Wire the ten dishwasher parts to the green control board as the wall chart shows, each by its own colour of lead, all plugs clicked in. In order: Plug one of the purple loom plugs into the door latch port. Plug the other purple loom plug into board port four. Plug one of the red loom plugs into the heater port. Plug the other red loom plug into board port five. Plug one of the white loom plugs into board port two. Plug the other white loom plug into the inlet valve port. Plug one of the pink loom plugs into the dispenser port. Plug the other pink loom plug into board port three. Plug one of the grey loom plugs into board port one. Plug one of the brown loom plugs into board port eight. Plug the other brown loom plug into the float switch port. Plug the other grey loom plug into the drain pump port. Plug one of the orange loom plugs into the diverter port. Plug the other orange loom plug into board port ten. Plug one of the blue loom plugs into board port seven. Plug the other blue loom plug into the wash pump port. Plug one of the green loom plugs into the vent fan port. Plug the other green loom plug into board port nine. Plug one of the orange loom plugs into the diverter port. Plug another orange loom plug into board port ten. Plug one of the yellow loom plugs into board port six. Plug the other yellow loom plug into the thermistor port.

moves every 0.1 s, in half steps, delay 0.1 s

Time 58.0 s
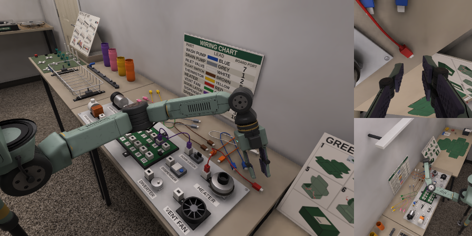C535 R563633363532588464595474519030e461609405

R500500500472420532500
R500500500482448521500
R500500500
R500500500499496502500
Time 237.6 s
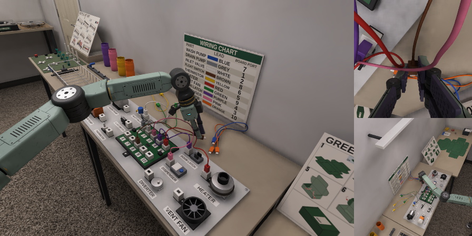C535 R519636415536593493518500598015e412590393

R500498500528572495500
R500500500535590494500
R500500500535592494500
R500500500535594494500
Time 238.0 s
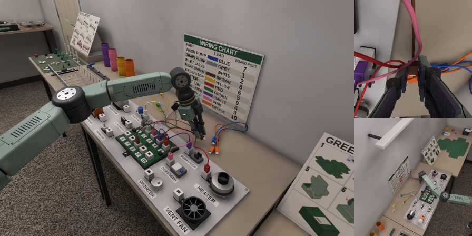C535 R519636415535593494567479571015e412591393

R500500500535592494500
R500502500535590494500
R500500500535592494500
R500500500536594492500
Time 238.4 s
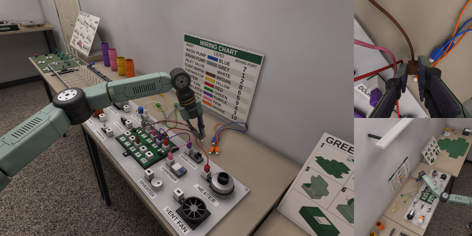C535 R519636415535593494593466517015e412592393

R499492502534586492500
R489458501535560488500
R482416500533532484500
R474390499534518479500
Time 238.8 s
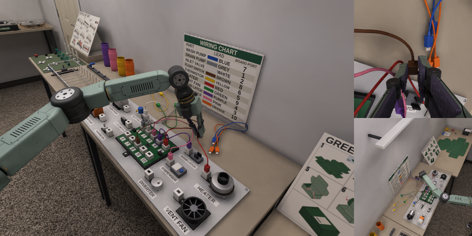C535 R518630415539592498585463462015e410592394

R476390497531514480500
R477396499531512482500
R476396500533512484500e446456501
R469392499536512484500
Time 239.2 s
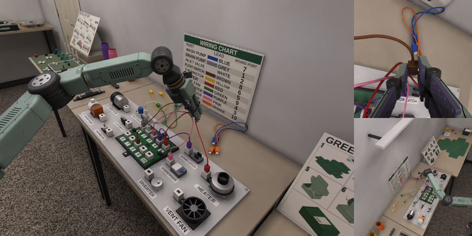C535 R513608415551584514575464445015e396581396

R460406500534512485500
R438444504536512486500e415502515
R421486505533510487500e398530522
R441506507521506492500
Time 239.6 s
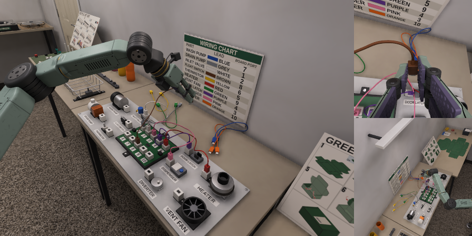C535 R503592415562573530567472431015e382575397

R475504502508502497500
hold
hold
hold
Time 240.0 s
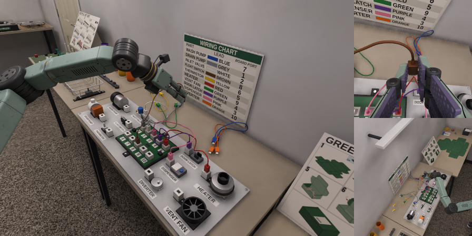C535 R498593415564569534565475428015e372578399

hold
hold
B500502500
B497506500
B494513500
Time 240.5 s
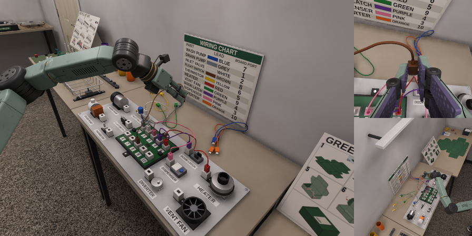C535 R497593415564569534565475428015e372578399

B491520500
B488527500
B486532500
B484536499
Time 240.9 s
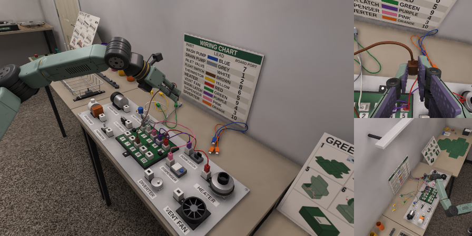C535 R488593419564569534565475428015e361578404

B482539499
B480542500
B480544500
B481543500
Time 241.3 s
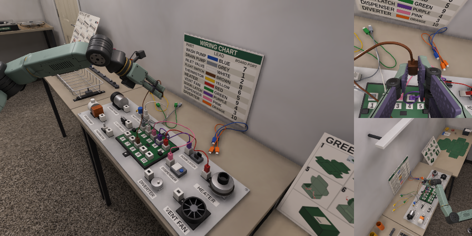C535 R472593426564569534565475428015e344578411

B482541500
B482538500
B483536499
R500500500 B485532499
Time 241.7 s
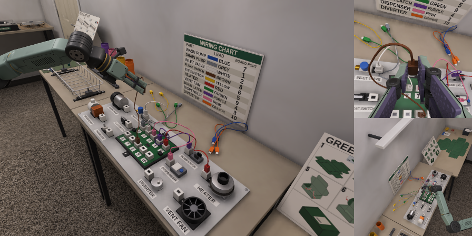C535 R457593433564569534565475428015e332578417

B489526500
B491520500
B494513500
B497507500
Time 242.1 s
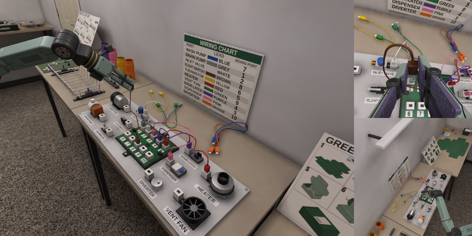C535 R445593438564569533564475428015e319578422

hold
hold
hold
hold
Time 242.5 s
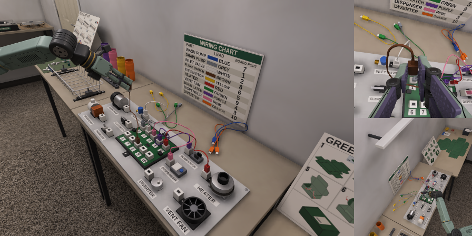C535 R444593439564569533564475428015e319578423

hold
hold
R489544501515502495500
R477588501531506492500
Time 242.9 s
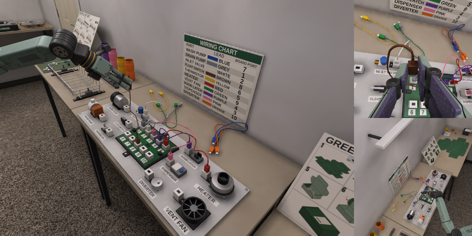C535 R444593439564568534564476427015e319578423

R473614500539508489500
R477612499538506491500
R481614497531504492500
R486604498525504496500
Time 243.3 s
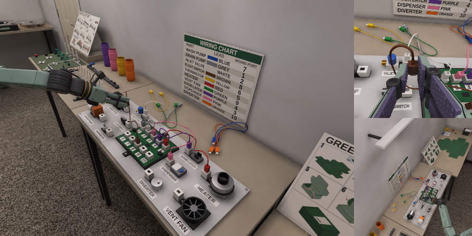C535 R439619439571552549560493420015e307592425

R491568498515502498500
R496528499
hold
hold
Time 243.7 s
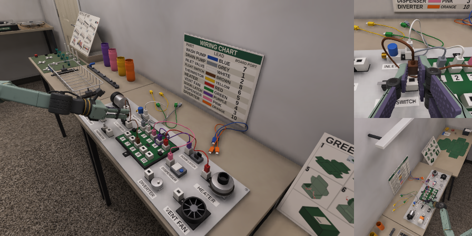C535 R437628439572547551559498419015e305599426

R502518504500498503500
R502536504499496504500
R503530503500496503500
hold
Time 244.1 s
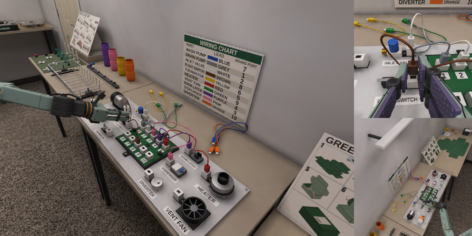C535 R438632439570549552560499420015e306600427

hold
R498500499
Re501492498
hold
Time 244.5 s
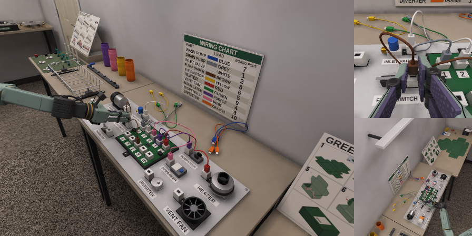C535 R438633439569549553561499421015e307601427

R503500503
R507502504
R510502506
R512502508
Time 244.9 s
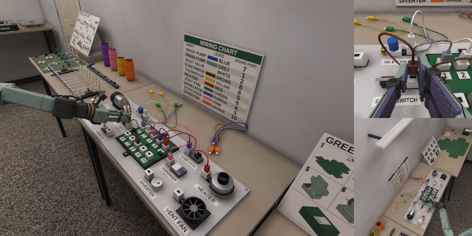C535 R439633440569549553561499421015e308600427

R515500513
R515500513
R512500508
R502498501
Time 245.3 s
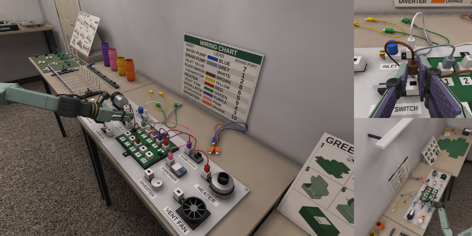C535 R442633442569549553561499421015e310601427

R485498490
R475496480
R480498483
R491500492
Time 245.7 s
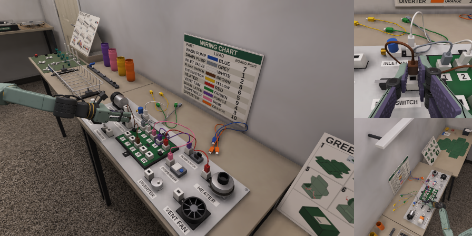C535 R439633439570549553561499421015e308601427

R497506497
R498508499
R500512500499500502500e506498500
R502516501497500503500e506494500
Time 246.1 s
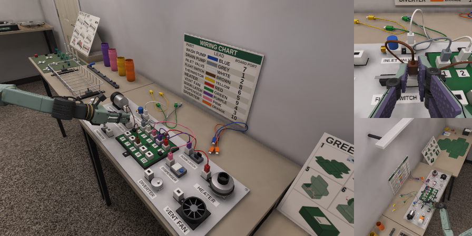C535 R438634439569549553561499421015e307601427

R502520501496500505500
R503526503495500506500
R503524503
R502522501
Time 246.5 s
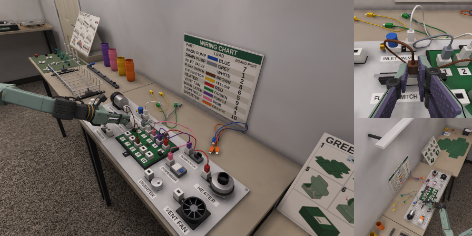C535 R438636439569551552561499421015e308601427

hold
hold
R502506501497500503510
R502500501497500503511
hold
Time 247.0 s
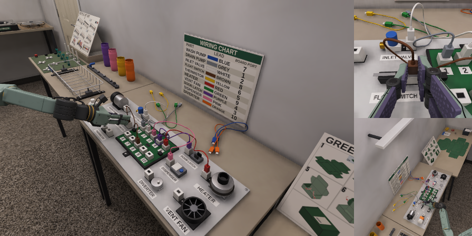C535 R438636439568551552561499421017e308601427

R500496500
hold
R495496496
R470478476
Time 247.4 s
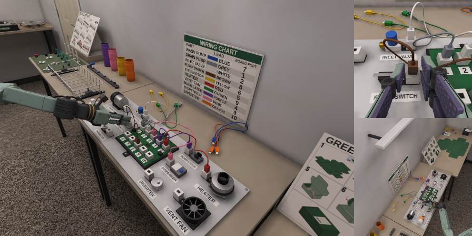C535 R438636439568552552561499421026e308600427

R445458460499500502504
R455452469495504514500e469434486
R482456490492510527500
R503458503489514533500
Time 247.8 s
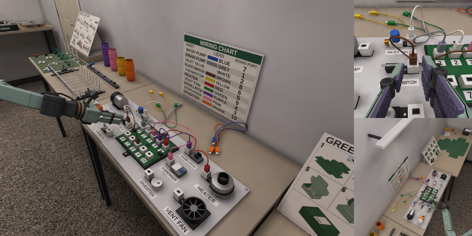C535 R430628434566557549559501420030e303589424

R503462503488514535500
R503460503489514533500
R504460501488516532500e541472496
R504462501485516532500e547498504
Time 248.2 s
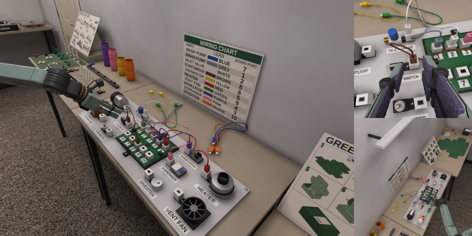C535 R431621434556573539551507414030e307579422

R503464503485518532500e554498502
R503466503486518531500
R505462504486518531500
R505462504485518529500
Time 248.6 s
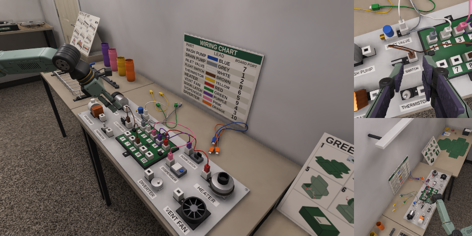C535 R431613435540589523537508407030e320576422

R509464505485520529500
R513470506485520526500
R517474507485518526500
R510488506491510516500
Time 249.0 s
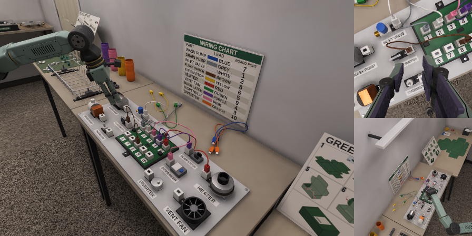C535 R433605436524597507522502402030e336573419

hold
R499500502502500501500
hold
R501500498500500500500
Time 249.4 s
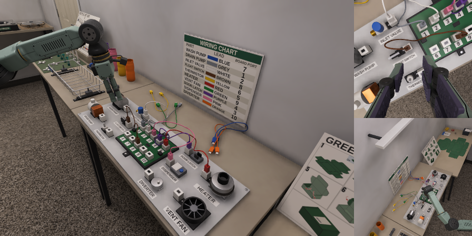C535 R434604436518598504519501402030e339573418

B501500500
B506499500
B516498500
B529496500
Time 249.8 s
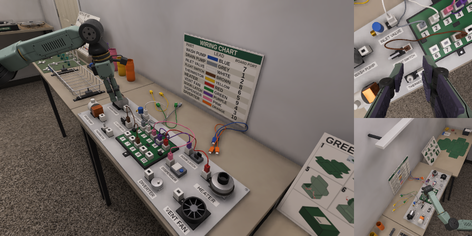C535 R435604437519598504519501402030e341573419

B541495500
R503504503 B551493500
B558492500
B564492499
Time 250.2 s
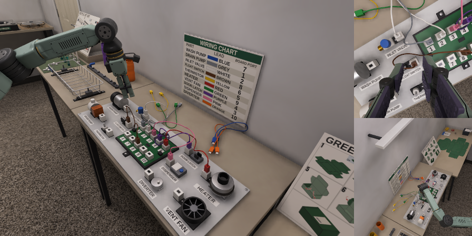C535 R450604447519598504519501402030e358573430

B566492499
B569492500
B567491500
B565492500
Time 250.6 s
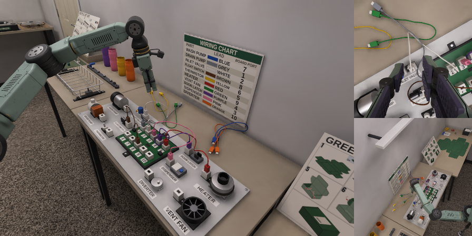C535 R473604462518598504518500402030e381573446

B559492500
B551494500
B541495500
B529496499
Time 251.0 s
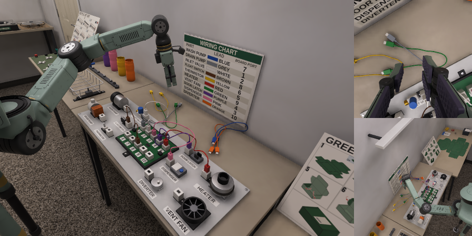C535 R491605475518598504518500402030e396573456

B518497500
hold
hold
hold
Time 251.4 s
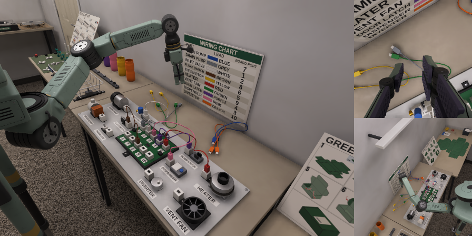C535 R499605479518598504518500402030e403573461

hold
hold
hold
hold
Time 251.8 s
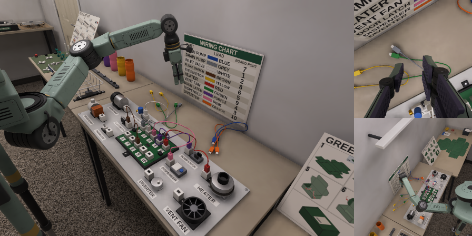C535 R498604479518598504518501402030e403573461

R500500500509542502500
R500500500516586503500
R500500500520610504500
R500502500520608504500
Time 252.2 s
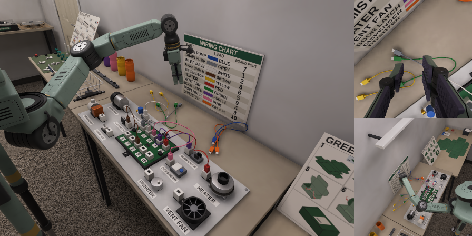C535 R498604479518598504480508402030e403574461

R500500500520608504500
R500500500520608504500
R500500500520608504500
R500500500521610503500
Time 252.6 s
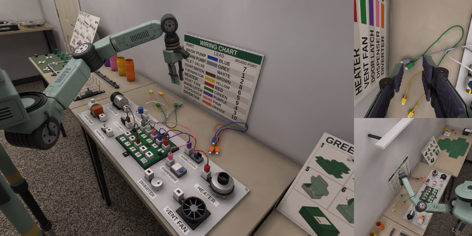C535 R498604479518598504418517445030e404577462

R500500500521610503500
R500502506520604504500
R505512528522574506500
R508528552524542506500
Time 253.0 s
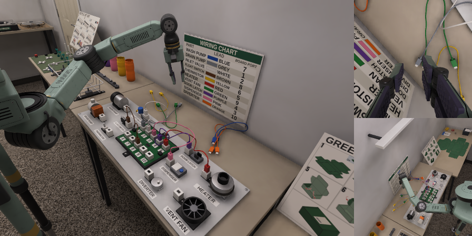C535 R498604479519598504402518510030e405578463

R507550549526526504500
R506568532524522503500
R504580517524522503500
R502584513526520504500
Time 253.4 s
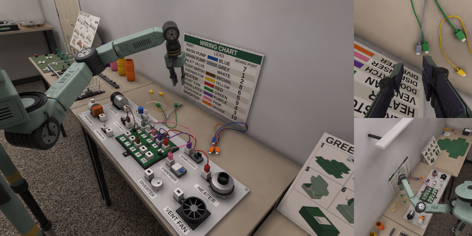C535 R500615489518597518408509539030e403583465

R502586510523516504500
R502582510516512503500
R502556507509508502500
hold
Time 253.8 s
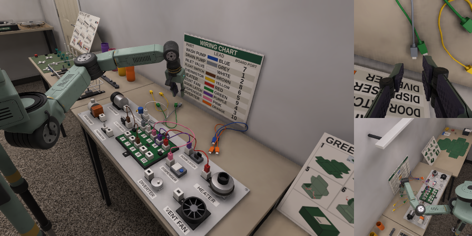C535 R500631490517594529413501549030e401588466

hold
R498498499
R498502499500500500492
R497510492505496497500
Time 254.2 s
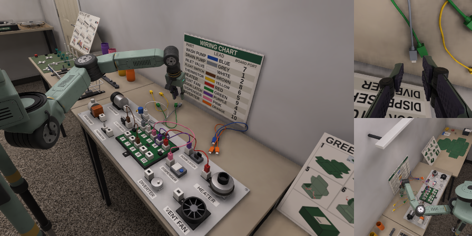C535 R500633491517594530413500550030e400589467

R495520485512490492500
R492524482516488490500
R490526484516490490500
R495536488511494494500
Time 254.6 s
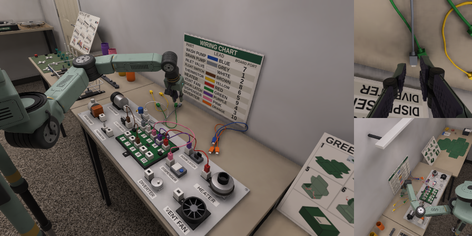C535 R499637488519591537411500545022e397589467

R498544496504496498500e499522504
R503534503e505524504
R505512510e507510501
R515500532e511506499
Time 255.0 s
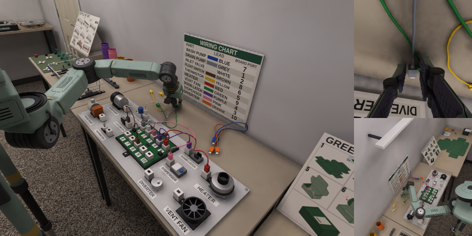C535 R499644487520588543409500542022e396593468

R523498550
R515506529
R497514495
R490514484
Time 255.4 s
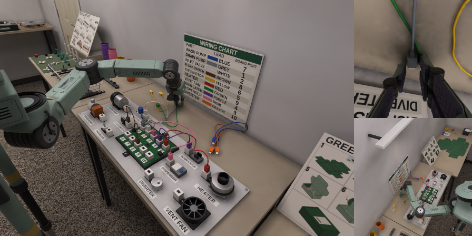C535 R502643494520588543409500542022e399593468

hold
R498506499
hold
hold
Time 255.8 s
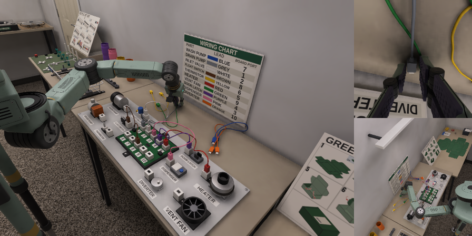C535 R501644491520588543409500542022e398593468

R502500504486500507500
R505494510471498515500
R508488512464498516500
R508486509464498516500
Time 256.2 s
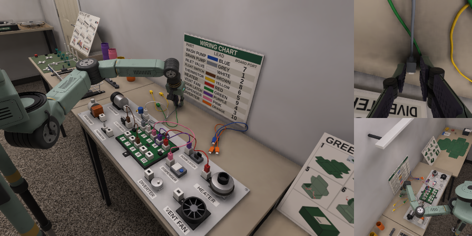C535 R501643493514594531409500542022e404593467

R506486508464498516500
R506490508468500515500
R503508505481500510500
R502522501
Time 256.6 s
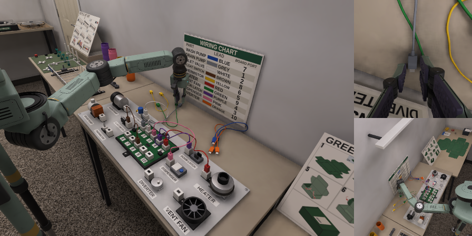C535 R502641494505599510409500541022e414594464

R500520500
R500508500
R497502497
R497504495
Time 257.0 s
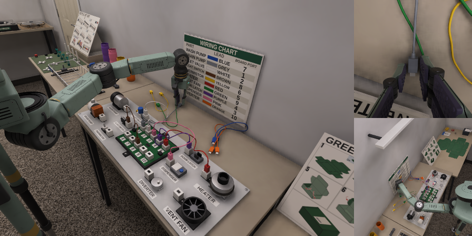C535 R503644494503600507409500541022e416595463

R495506496
R498508499
hold
R500508500497500500478
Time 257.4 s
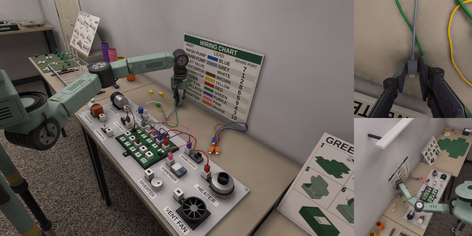C535 R502644494503600507409500541022e415595464

hold
hold
R503508497
hold
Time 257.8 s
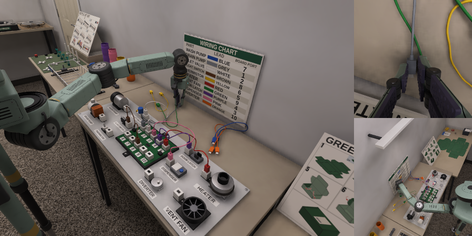C535 R502644494503600506409500541011e415595464

hold
R503498500
R503466503489500504500
R502432504478500510500
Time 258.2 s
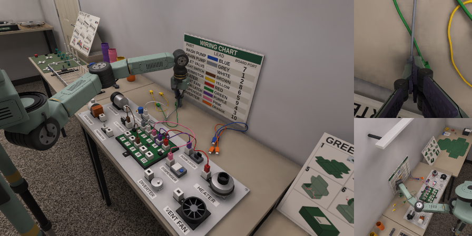C535 R502644494502600506409500541000e417595463

R502440501482500508500
hold
hold
hold
